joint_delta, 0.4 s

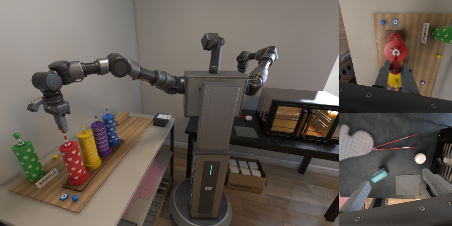R joints 126 38 -130 87 -76 28 133, 564 -386 1114, 0 0 -100, 0 -100 0, 110. L joints 49 138 -139 41 -42 75 -13, -354 739 1177, 0 0 -100, 45 89 0, 23. Torso joints 774. Base. Camera -942 248 1532, 90 2 -43, 3 -100 0

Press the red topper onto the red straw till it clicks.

L512495492493504497503490 B500500500
